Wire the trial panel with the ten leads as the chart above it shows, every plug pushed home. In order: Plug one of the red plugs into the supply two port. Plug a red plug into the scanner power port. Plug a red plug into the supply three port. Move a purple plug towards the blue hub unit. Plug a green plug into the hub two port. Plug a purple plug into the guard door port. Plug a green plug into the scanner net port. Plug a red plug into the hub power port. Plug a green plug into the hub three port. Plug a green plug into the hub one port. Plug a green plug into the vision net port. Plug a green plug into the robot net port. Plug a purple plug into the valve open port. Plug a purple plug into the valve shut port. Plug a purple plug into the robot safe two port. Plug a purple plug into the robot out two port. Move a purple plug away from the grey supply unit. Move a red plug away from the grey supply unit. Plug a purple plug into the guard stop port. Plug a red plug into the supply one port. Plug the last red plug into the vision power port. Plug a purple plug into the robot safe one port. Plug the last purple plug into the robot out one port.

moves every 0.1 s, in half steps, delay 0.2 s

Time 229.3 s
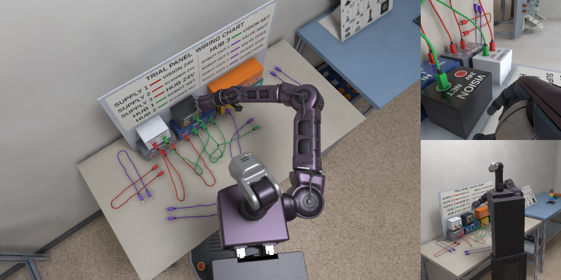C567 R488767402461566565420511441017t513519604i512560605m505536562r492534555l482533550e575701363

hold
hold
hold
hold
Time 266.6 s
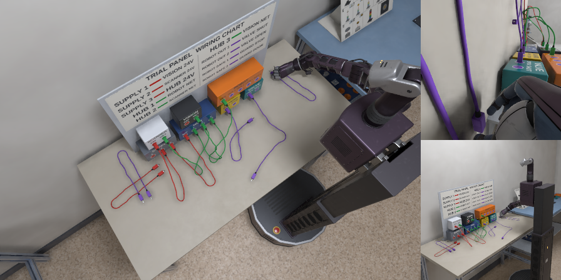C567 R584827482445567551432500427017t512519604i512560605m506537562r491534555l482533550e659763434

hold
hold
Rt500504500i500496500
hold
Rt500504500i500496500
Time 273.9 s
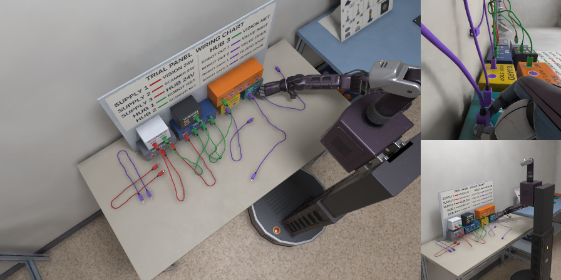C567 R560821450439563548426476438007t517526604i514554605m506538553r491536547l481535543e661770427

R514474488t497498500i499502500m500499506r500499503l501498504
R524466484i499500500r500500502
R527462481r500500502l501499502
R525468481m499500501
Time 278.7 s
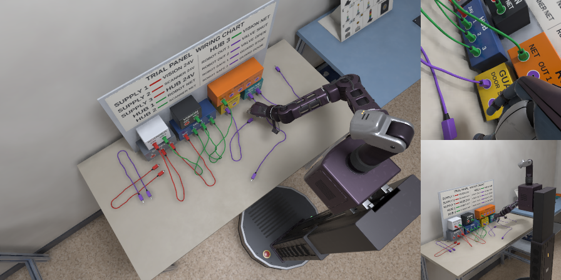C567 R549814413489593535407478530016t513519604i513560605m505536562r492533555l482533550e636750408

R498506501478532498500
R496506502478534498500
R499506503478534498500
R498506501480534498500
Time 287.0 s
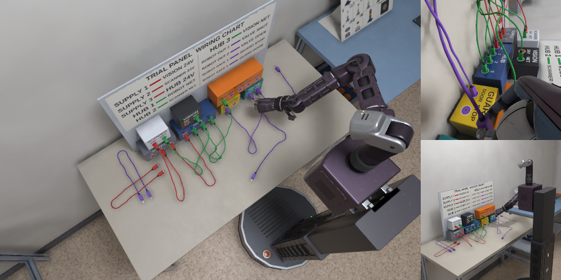C567 R554798420469569566409499459003t512526604i513548605m505537554r491536547l481535543e641727416

R537466554497470499500
R517488543497480499500
R500516532499488498500
R491528521
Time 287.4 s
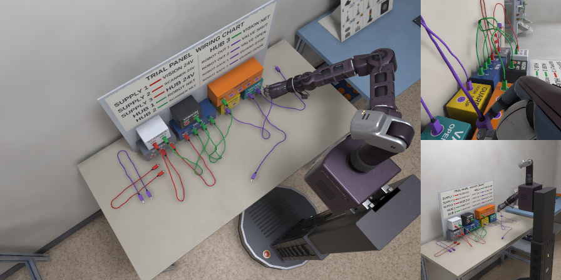C567 R564790431455570555422498438003t512526604i513548605m505537554r491536547l481535543e654720414

R490524513
R493512505t503513497i502488496m500501499
hold
hold
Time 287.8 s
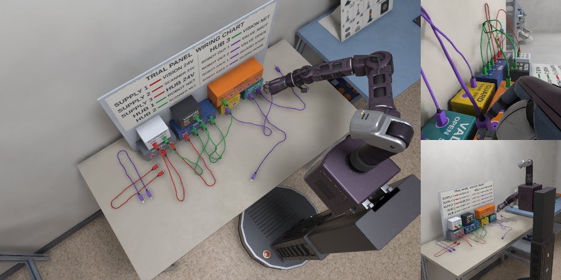C567 R563793436452571552425498434003t512526604i513548605m505537554r491536547l481535543e652724414

hold
hold
hold
hold
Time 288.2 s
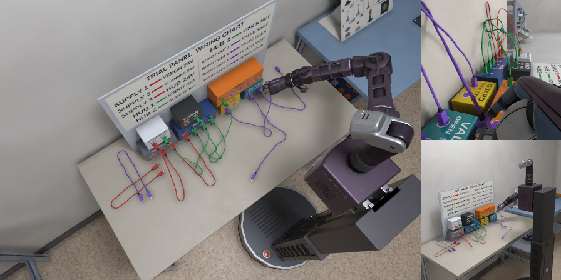C567 R563794437453571552425498434004t513527605i513548606m505538553r491536547l481535543e652725414

hold
R491498506491504495500
R483498516485508489500t501511497
R475496523481510486500
R476496521483510485500t501510497i502489496
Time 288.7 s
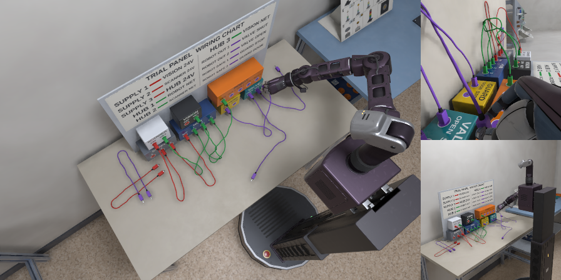C567 R562794438456575550423497436004t513527605i513548606m505538553r491536547l481535543e648722415

R486496512489506489500t501510497
R495496504496504495500
Rt501510497i501490497
hold
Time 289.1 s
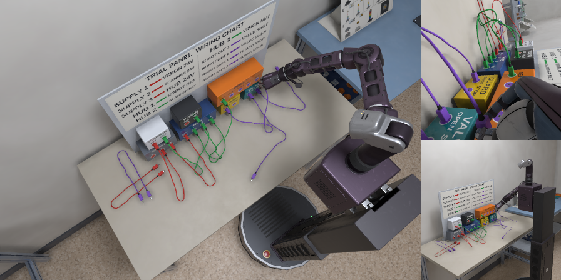C567 R559794441464582545420498440004t513526605i514548606m505538553r491536547l481535543e641718417

hold
hold
hold
R498498496
hold
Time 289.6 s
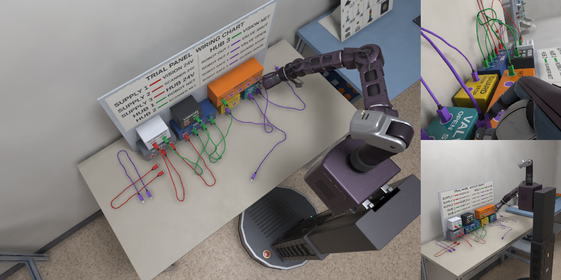C567 R559794441464581545420498440004t513527605i513549606m505538553r491536547l481535543e641718417

R498498496
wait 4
R498498501497494499500t501511496i502488495
R499498503495490498500t501512496i502487495
R499498503497492497500
hold
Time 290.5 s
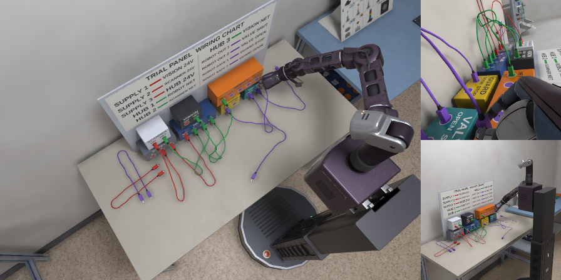C567 R558794441463582543422497437004t513526604i513548606m506538553r491536547l481535543e640718417

hold
hold
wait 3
R497498499500498500500
R494498502
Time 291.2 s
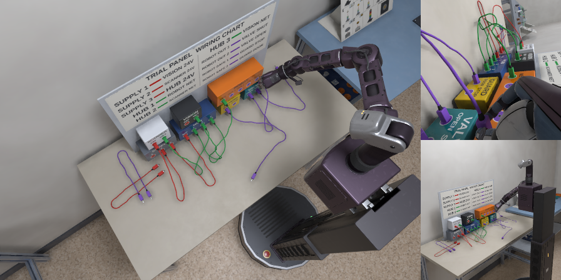C567 R558794442463583542423498436004t513526604i513548606m506538553r491536547l481535543e640718417

R493498505
R492500507502498499500
R494500507501496497500
R495500504501496497500
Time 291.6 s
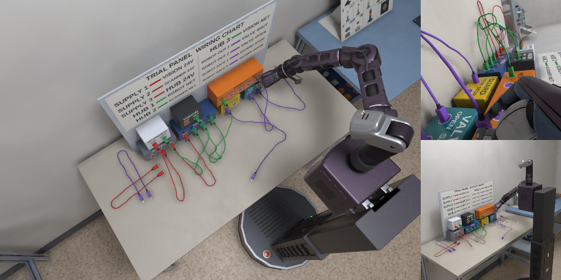C567 R557794443462583542424498436004t513526604i513548606m506538553r491536547l481535543e638718417

R496498502
hold
hold
hold
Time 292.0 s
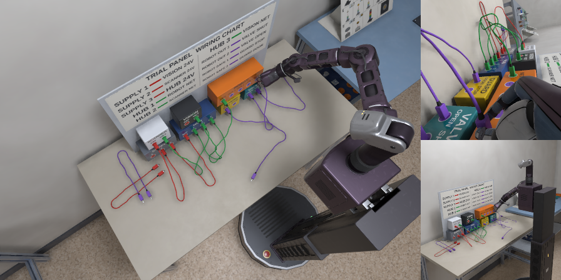C567 R557794444463583541425499434004t513526604i513548606m506538553r491536547l481535543e637718417

R497500499507500506500t499511497i502489496
R497500499513500510500t499510497i502490496
R499502498519500516500t499509497
R499500498522500517500i502491497
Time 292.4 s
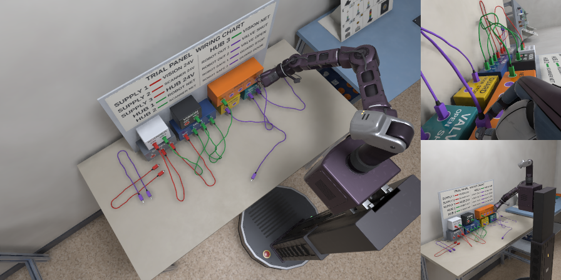C567 R557794444461581543425499434004t513526604i513548606m506538553r491536547l481535543e637719417

R500500500516500513500i501491497
Rt499508498
R497498499503500501500
R497500499t498508498m500499501
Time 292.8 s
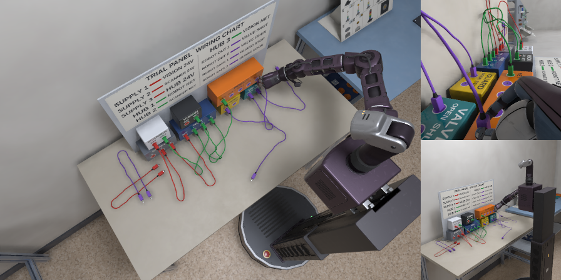C567 R557794444454572552425499434004t514527604i514548606m505538553r491536547l481535543e644724416

Rl501500501
hold
R497500503502498499500t499514496i502485495m500500501r500500501
R492498507504496498500t500522492i504478490
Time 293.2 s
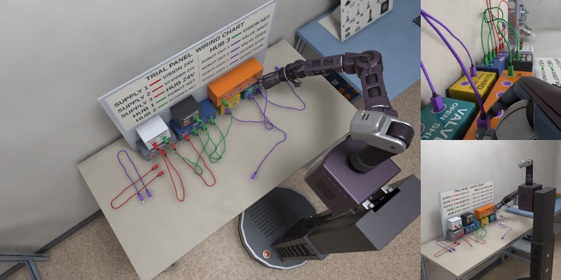C567 R557794444454572552425500434004t513526604i513548606m506537554r491536547l482535543e644724416

R489498511505494496500t501525489i505475487
R486498514506492493500t501525489i505474487m500500499r500500499
R487498516506492493500l500500499
R485498517506492493500
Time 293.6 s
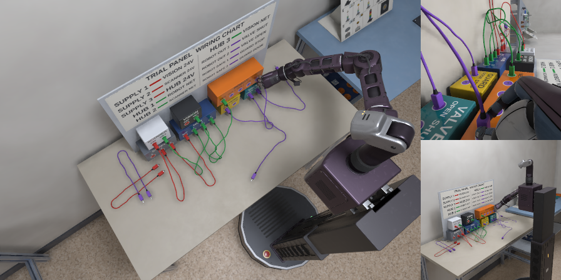C567 R556794445454571552427503431002t514528604i514548606m506537554r492536548l482535544e642724416

R485500517
hold
Rt497523490
R490500508502500499500
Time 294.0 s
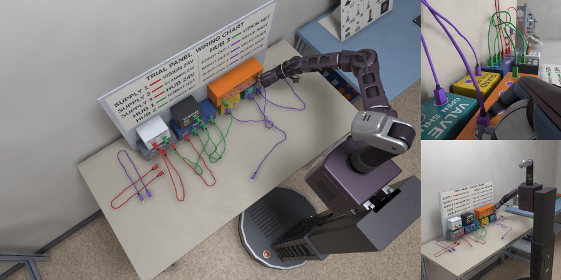C567 R555794446454572552430507429002t516528604i514548606m506537553r492536547l482535543e639723416

hold
hold
R493500505t497517494i503479491
R496500500t499506499i501493498
R497500497t500499500i500501500
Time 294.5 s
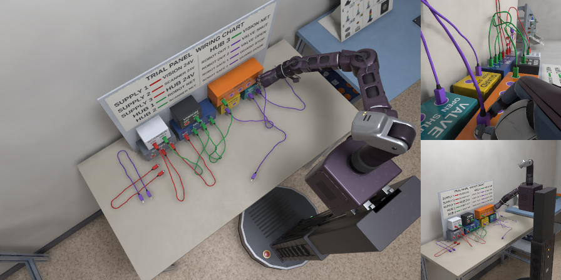C567 R555794446454572553430507429002t516528604i514548606m506537553r492536547l482535543e639723417

R500500496t500498500i499503500
R502496495t500496499i499505499
R505488491t498490500i499513499m500500502r500500501l500500502
R511474485t497491500i499509499m500499506r500498505l500499502
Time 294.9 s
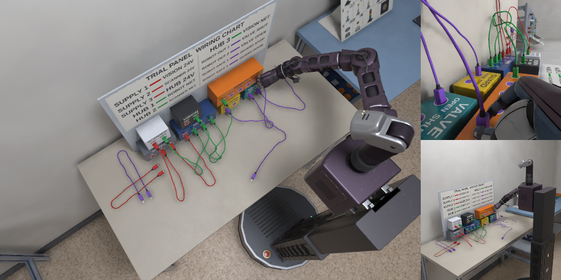C567 R555794446454571553430507429005t516526604i514550606m506537553r492536547l482535543e640722417

R518464475500498500500t497497501m500500505r500499504l500498505
R521460461500492500500m500500505l500500503
R520468449498486501500t499502500m500500504r500500502l500500502
R511488437498476501500l501500501
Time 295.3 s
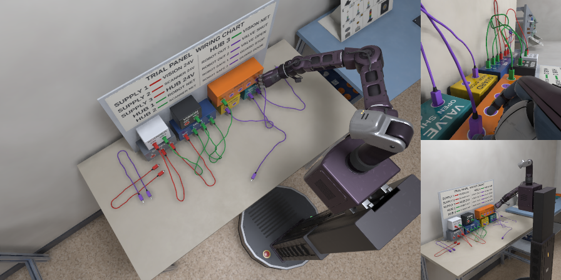C567 R558789443453571553431508428018t513518605i513560605m506537558r492534551l482533546e644716416

R502508430497466499500r500500502l500500501
R497522428497460499500i500499500r500500502l500500501
R494526427498458501500l500500501
R494526427498458501500l501499502
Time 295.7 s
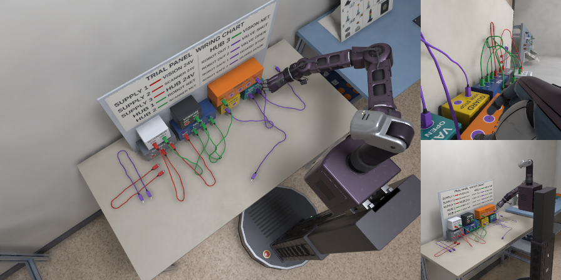C567 R560787431445572543444507417017t513519604i513560605m506537562r492534553l482533548e647717416

R493526425498458501500r500500501l501500501
R492526428498458501500
R492526428497458499500r500499501
R492526428497458499500
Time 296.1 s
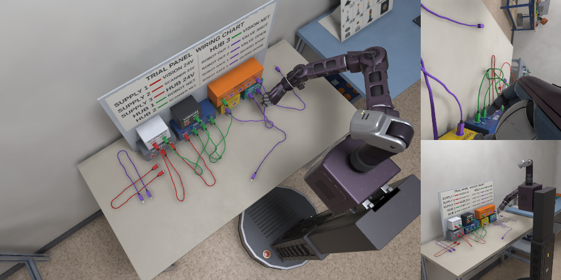C567 R559793416435572525470506405016t513519604i513560605m506537562r492534555l482533550e645722416

R492526428497458499500
R491528426498458501500e458516502
R491526426498458501500
R492526428499460498500
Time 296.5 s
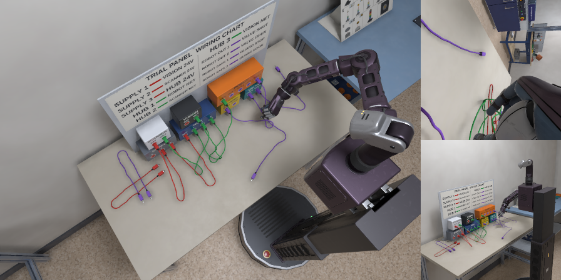C567 R557798402431572505498504400016t513519604i513560605m506537562r492533556l482533550e638725416

R492526428499460498500
R490526428499458498500
R489526427497458499500
R489526427499458498500
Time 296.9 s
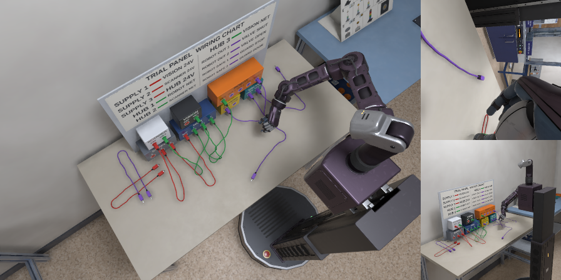C567 R556803389432572488522504402016t513519604i513560605m506537562r492533556l482533550e630728416

R491526426499458498500
R491528426499458498500
R489528427499458498500
R489528427499458498500
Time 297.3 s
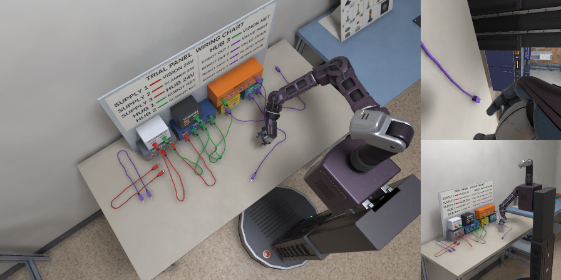C567 R555808373440573466552502414016t513519604i513560605m506537562r492533556l482533550e615733413

R489526427499458498500
R490526428499460498500
R489522431499464498500
R491518445501472497500e452524468
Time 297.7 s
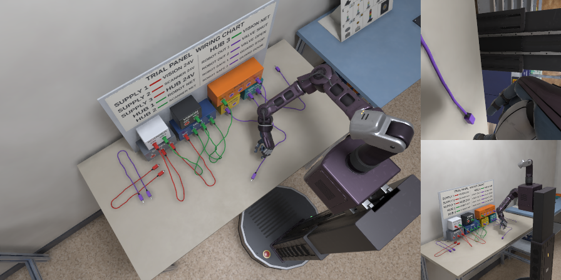C567 R553814358453573450574501432016t513519604i513560605m506537562r492533556l482533550e602739407

R493512462502480499500e471522477
R498506479
R501502491500496500500
hold
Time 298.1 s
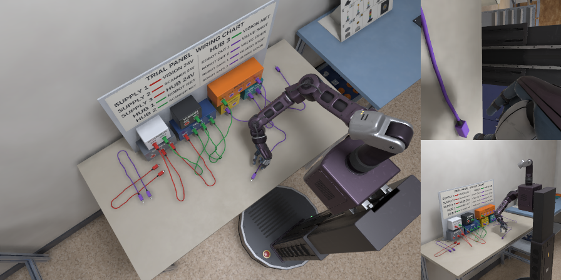C567 R552817349463573443584500446016t513519604i513560605m506537562r492533556l482533550e595742403

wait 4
R500500500
hold
hold
hold
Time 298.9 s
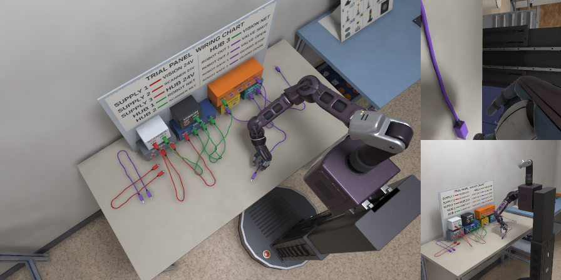C567 R552818348464573442585500447016t513519604i513560605m506537562r492533556l482533550e595743402

R497510493498500501500
R492520486495500504500e503530486
R486534476491500506500e505552474
R483542470490500506500
R485544474491500506500
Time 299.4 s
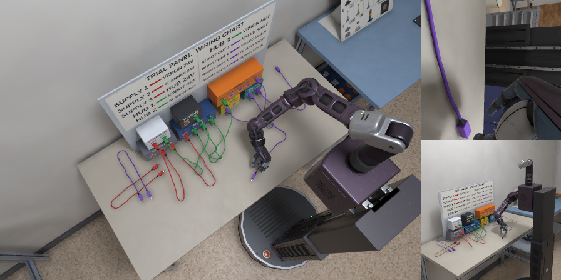C567 R551820347463571441585500447016t513519604i513560605m506537562r492533556l482533550e595745401

R489536483495500504500
R494526490
R498516494
hold
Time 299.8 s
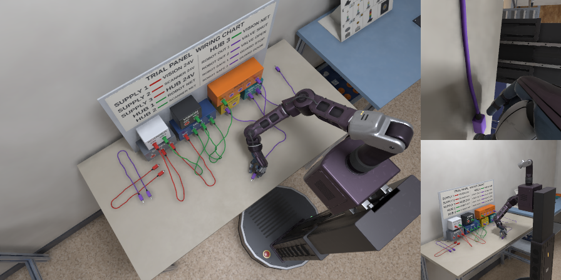C567 R549828343461567437585500448016t513519604i513560605m506537562r492533556l482533550e594755394

hold
hold
Rt500505500i500496500
hold
Ri500496500
